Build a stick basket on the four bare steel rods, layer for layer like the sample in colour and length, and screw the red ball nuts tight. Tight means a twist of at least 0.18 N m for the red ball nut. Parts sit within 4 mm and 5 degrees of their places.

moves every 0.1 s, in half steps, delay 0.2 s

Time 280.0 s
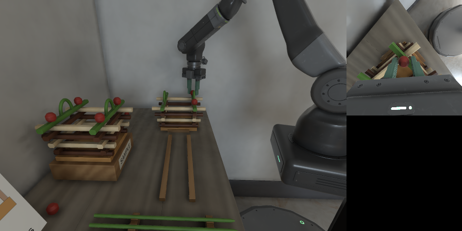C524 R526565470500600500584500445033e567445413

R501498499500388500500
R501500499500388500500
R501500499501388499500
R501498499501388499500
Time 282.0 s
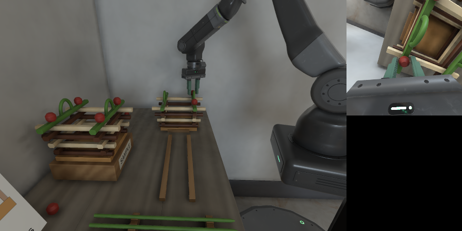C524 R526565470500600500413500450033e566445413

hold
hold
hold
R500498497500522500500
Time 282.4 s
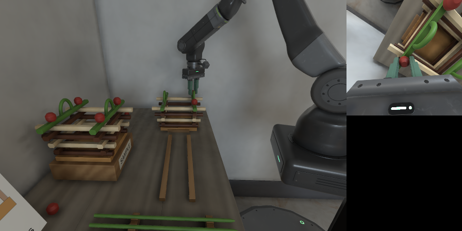C524 R526565470500600500420500440025e566445413

R500498497500558500500
R501498499500586500500
R501498499500602500500
R501498499500610500500
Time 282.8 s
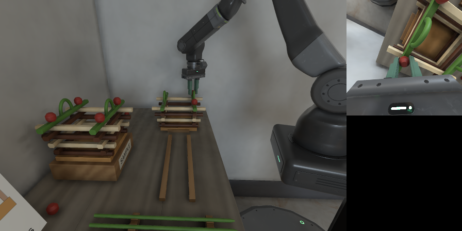C524 R526565470500600500409500458025e566445413

R501498499500612500500
R503498497500612500500
R503498497500610500500
R503498497500610500500
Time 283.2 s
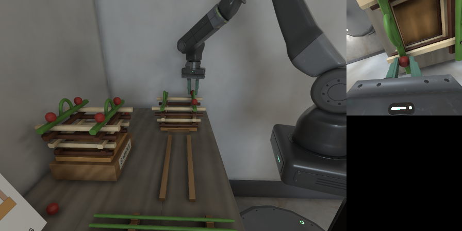C524 R526565470500600500407500538025e566445413

R503498497500612500500
R503498497500612500500
R503498497500612500500
R503498497500612500500
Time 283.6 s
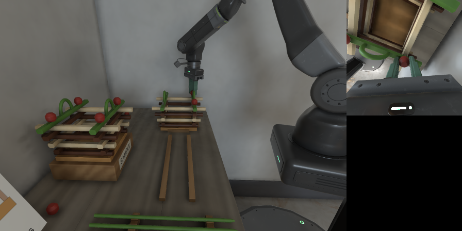C524 R526565470500600500468500595025e566445413

R503498497500610500500
R501498496500610500500
R500498497500612500500
R500498497500614500500
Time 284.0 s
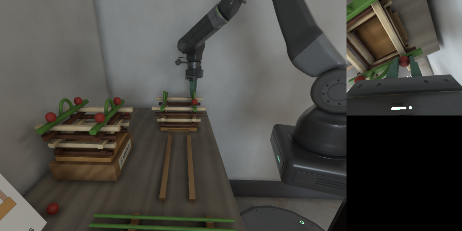C524 R526565470500600500550500586025e567445413

R500498497500614500500
R501498499499612501500
R501498499499612501500
R501498499500610500500
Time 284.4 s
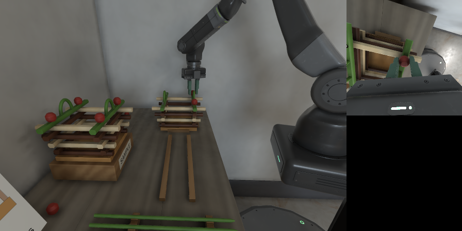C524 R526565470500600500598500519026e566445413

R501498499501604499500
R503498497500594500500
R503498497500588500500
R503498497500582500500
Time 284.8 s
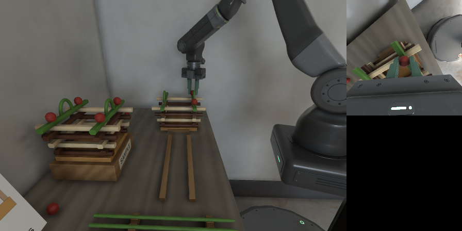C524 R526565470500600500581500441025e566445413

R501500496500576500500
R501500496500566500500
R503498497500554500500
R503498497500538500500
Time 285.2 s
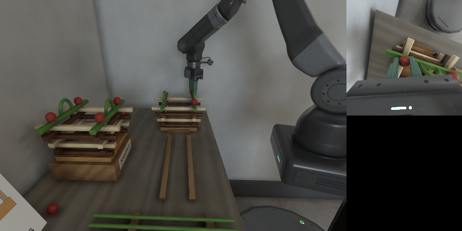C524 R526565470500600500531500405025e566445413

hold
hold
hold
R500498497500502500515
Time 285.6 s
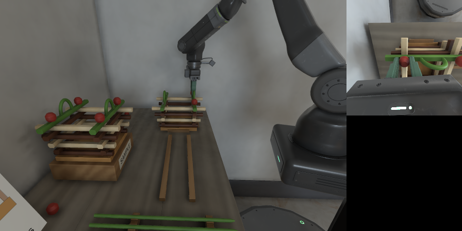C524 R526565470500600500503500400025e567445413

R500498497500502500507
R500498497500500500500
hold
hold
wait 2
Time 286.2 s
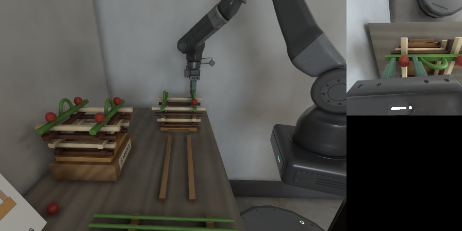C524 R526565470500600500503500400032e566445413

hold
R501490499
R501474499
R497454497501494499500
R490434496500482497500
R466434497500464494510
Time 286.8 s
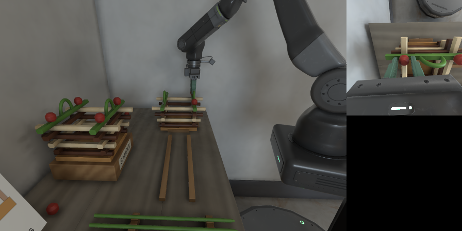C524 R526563470500600500503500400032e567444412

R432452497503446492500
R404478496506432489500
R388502498507422487500
R384518499509414489500
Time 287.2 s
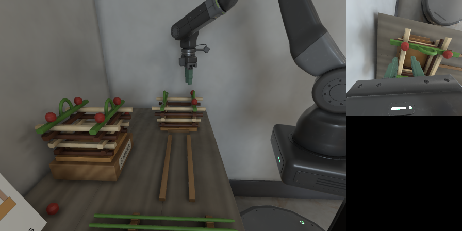C524 R518550469504600502529500404032e566443408

R384526499510408490500
R387532499514406492500
R387538502516406496500
R385544503516406499500
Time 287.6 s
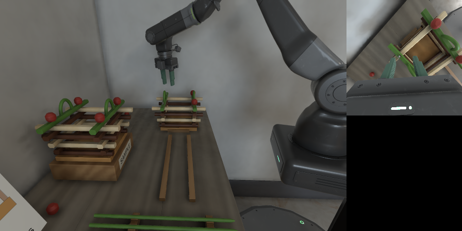C524 R492553470509599512581500442042e550455408

R385548503517408500500
R387552502516412504500
R388556503514416506500
R397562506513426507500
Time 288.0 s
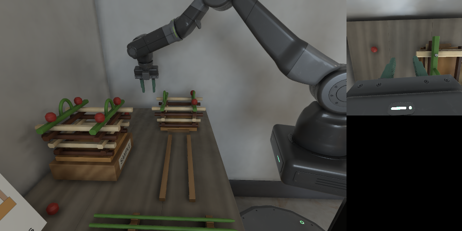C524 R466563471498596527599499510042e536468406

R408566506508440509500
R433560509504460507500
R465546510
R489528508
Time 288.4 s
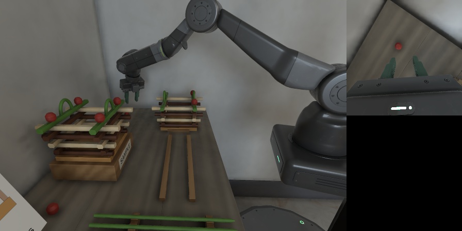C524 R443577472479593528579499562042e526485408

R499510504501500501500
hold
hold
hold
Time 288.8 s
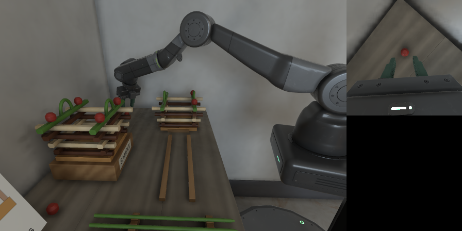C524 R438584473475593528574500568042e523493409

R499512504
R494526508
R490544513
R487550515
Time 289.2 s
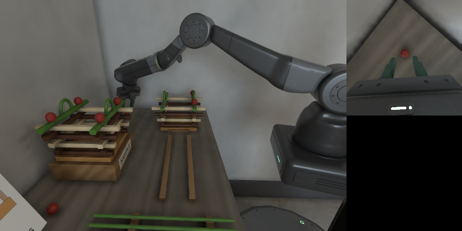C524 R437586474475593528574500568042e523494410

R490542513
R494524508
R500510503
hold
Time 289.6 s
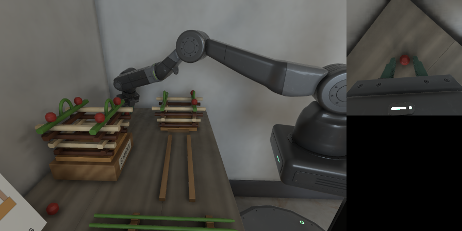C524 R435596477475593528574500568042e520505412

hold
R501498499500500500472
hold
hold
hold
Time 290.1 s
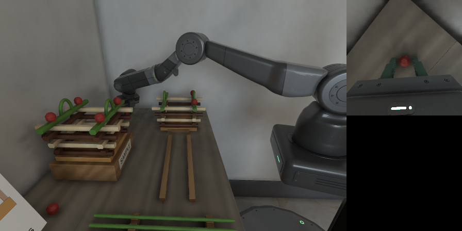C524 R435597477475593528574500568042e520507412

hold
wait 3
R506482494
R513464490500498503500
R527440485500482500500
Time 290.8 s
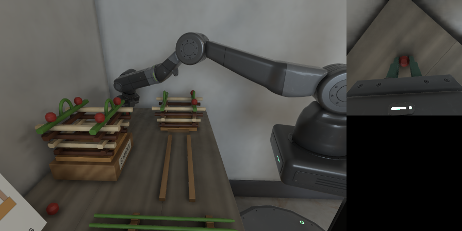C524 R435597477475593528574500568024e520507412

R543424483500462500500
R564414488500444500500
R581416491499428499500
R591422492499418499500
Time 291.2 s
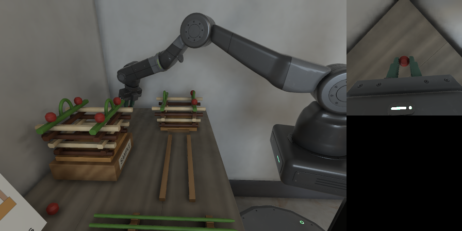C524 R440585475470592524563500578024e525490412

R596428495499414499500
R600432497499412499500
R603436497499412499500
R606442497499418499500
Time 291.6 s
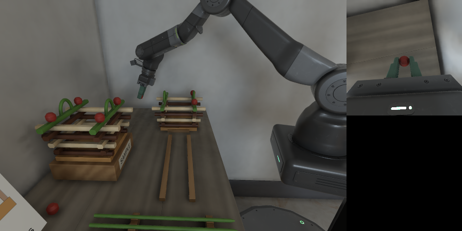C524 R459568473462593504508499600024e541468415

R606450497499426499500
R589470496499444499500
R565494495499464499500
R534514492500482500500
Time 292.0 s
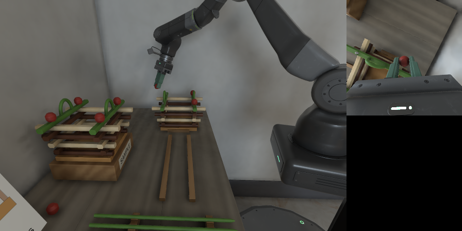C524 R482555472467593481449499586024e555457420

R507522490500494500500
R499516493
hold
hold
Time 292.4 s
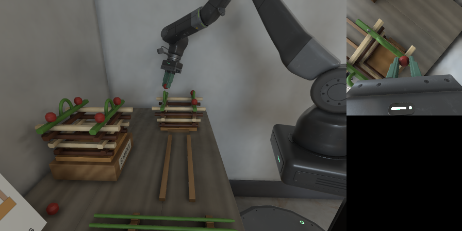C524 R491557471471592475435500576024e558456421

hold
R500508497
R500518497
R500518497
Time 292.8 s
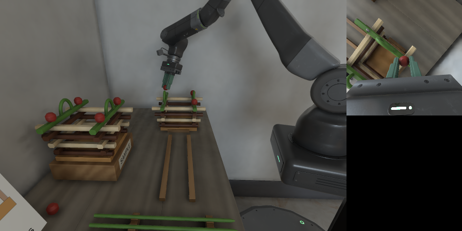C524 R491558471471593475435500576024e557456421

R501514499
R501512499
R501510499
R501508499
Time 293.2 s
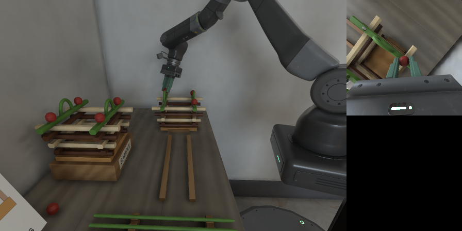C524 R491562471471593475435500576024e556458422

R501510496
hold
hold
R501502496510500487500
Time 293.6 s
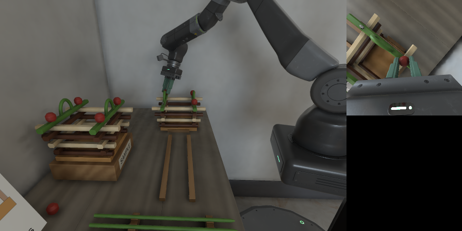C524 R491564471471593476435500576024e556459423

R503502497520500478500
R503504497523500475500
R503504497521500473500
R503504497521500473500
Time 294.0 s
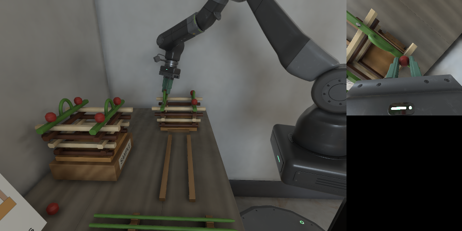C524 R491564471481597485435500576024e554459420

R503504497519506476500
R501502496511538486500
R501502496503576494500
R501502496500600500500
